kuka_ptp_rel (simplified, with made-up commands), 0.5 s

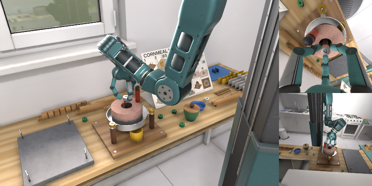R joints 27 7 108 -43 -108 -108, 343 -212 168, 0 0 -100, 43 91 0, 32, tips 0 -24 153, 21 12 152, -21 12 152. Torso joints 820. Base. Camera 140 552 633, 16 -85 -50, -98 -18 -2

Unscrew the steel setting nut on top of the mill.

PTP_REL {A1 0.03, A2 -0.08, A3 0.05, A4 -0.14, A5 -0.13, A6 0.72}
GRIP(23.0)
SET_thumb({thumb_x 0.0, thumb_y 4.5, thumb_z -0.1})
SET_index({index_x -4.0, index_y -2.4, index_z 0.0})
SET_middle({middle_x 3.6, middle_y -3.2, middle_z 0.0})
